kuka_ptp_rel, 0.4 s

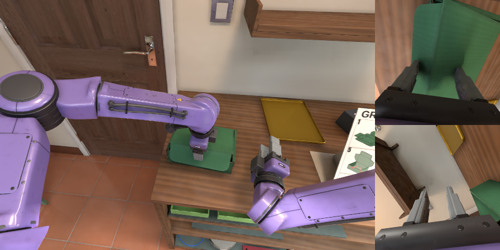R joints 120 30 38 136 -133 -120 105, 511 -155 162, 99 -12 -8, -4 34 -94, 36. L joints 112 26 67 103 -64 -82 8, 510 51 103, 25 0 -97, 97 -2 25, 72. Torso joints 684. Base. Head 12 46. Camera 127 16 602, 68 14 -72, 21 -98 0

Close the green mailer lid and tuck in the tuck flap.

R: PTP_REL {A1 8.62, A2 -2.98, A3 -6.80, A4 1.09, A5 -4.19, A6 8.41, A7 -13.10}
L: PTP_REL {A1 -2.47, A2 -2.66, A3 0.42, A4 -8.45, A5 12.30, A6 -5.41, A7 -6.14}
L: GRIP(72.4)
